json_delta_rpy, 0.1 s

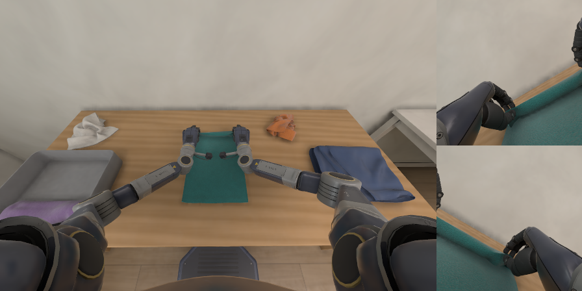R 657 -91 839, 73 10 -67, 68 -4 73, 0, tips 16 43 122, 22 59 126, 4 57 125, -13 53 122, -28 54 109. L 653 111 839, 73 -10 -67, -68 -3 -73, 1, tips 17 -42 123, 22 -58 125, 4 -58 126, -13 -51 121, -27 -53 109. Base. Head 0 52. Camera 109 0 1426, 62 0 -79, 0 -100 0

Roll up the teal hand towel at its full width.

{"right": {"position": {"x": -2.5, "y": -0.1, "z": -2.1}, "rotation": {"roll": -0.2, "pitch": 0.8, "yaw": 0.0}}, "left": {"position": {"x": -2.3, "y": 0.0, "z": -1.9}, "rotation": {"roll": 0.0, "pitch": 0.4, "yaw": 0.0}, "grip": 0.00}}
